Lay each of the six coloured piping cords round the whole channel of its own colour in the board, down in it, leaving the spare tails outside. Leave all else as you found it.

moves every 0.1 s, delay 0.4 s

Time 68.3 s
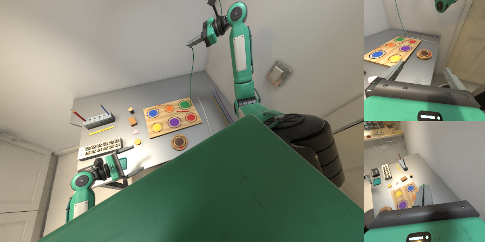C557 R509574410418555518510483598002e579614343 L446652296579532552551513415110e424650177

R506503525
R503501519
R498498514
R492497511
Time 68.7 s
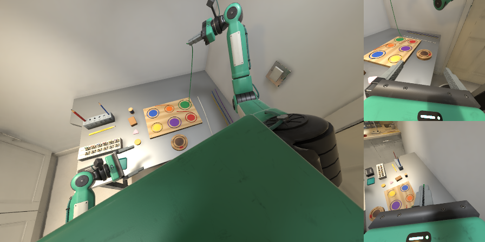C557 R511578424418554518510483598002e576611347 L446652296579532552551513415110e424650177

R485498510
R479499508
R475500502
R472500494
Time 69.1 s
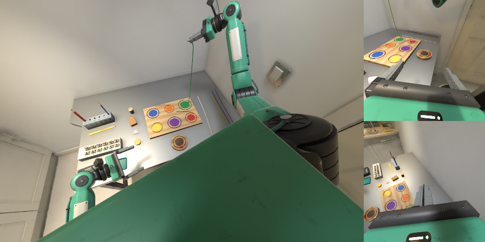C557 R512579432418554519511482598002e574606350 L446652296579532552551513415110e424650177

R475501484
R478501476
R481501476
R483500482
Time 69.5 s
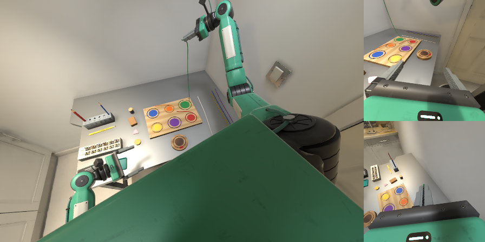C557 R503579435418555519511482598002e569604353 L446652296579532552551513415110e424650177

R484502497
R486502510
R492501510
R497500503
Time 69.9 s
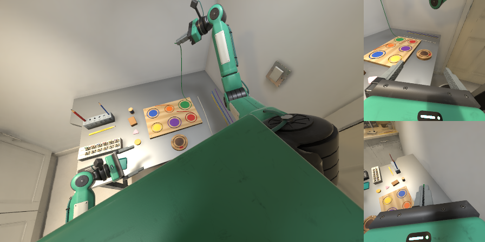C557 R494580427418555519511482598002e566609351 L446652296579532552551513415110e424650177

hold
hold
hold
hold
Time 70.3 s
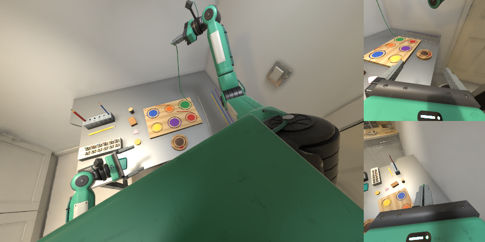C557 R489581430418555519511482598002e562608351 L446652296579532552551513415110e424650177

hold
hold
hold
hold
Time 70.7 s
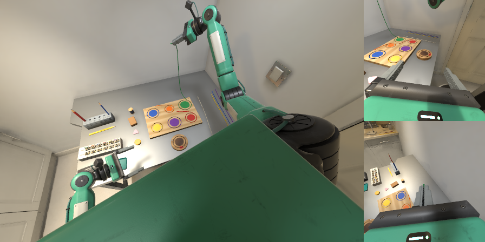C557 R489581430418555519511482598002e562608351 L446652296579532552551513415110e424650177

hold
hold
hold
hold
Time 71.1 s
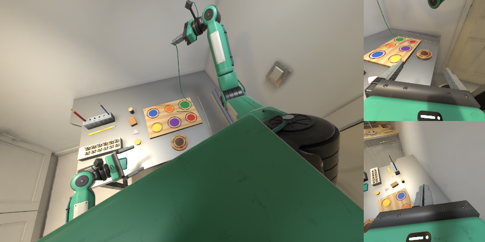C557 R489581430418554519511482598002e562608351 L446652296579532552551513415110e424650177

hold
hold
hold
hold
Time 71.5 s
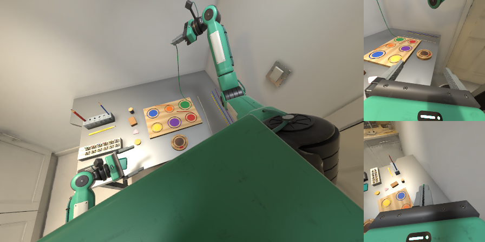C557 R489581430418554519511482598002e562608351 L446652296579532552551513415110e424650177

R497500496
R494502494
R492504492
R491504490
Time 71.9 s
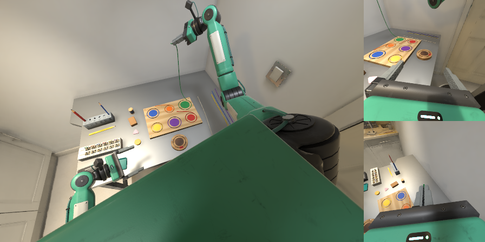C557 R489581430418554519511482598002e562608351 L446652296579532552551513415110e424650177

R491504488
R490503486500499499500
R491502483
R493501482
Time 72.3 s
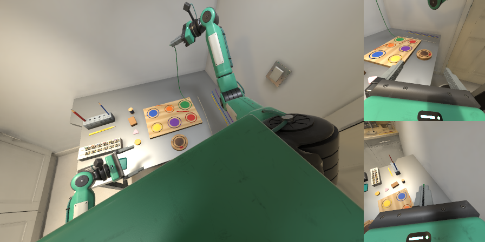C557 R487583428418555519511482598002e561610351 L446652296579532552551513415110e424650177

R497501481
R500500481
R503501481
R504503480500499500500
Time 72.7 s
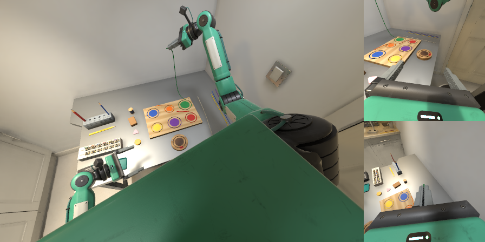C557 R483584422419555518510482598002e561613349 L446652296579532552551513415110e424650177

R502507479
R500509478
R499511478
R500510478
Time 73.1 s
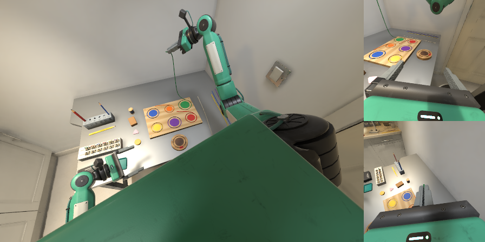C557 R483585415419555519510482598002e562616346 L446652296579532552551513415110e424650177

R502507480499499500500
R504504482
R507504483
R510506483
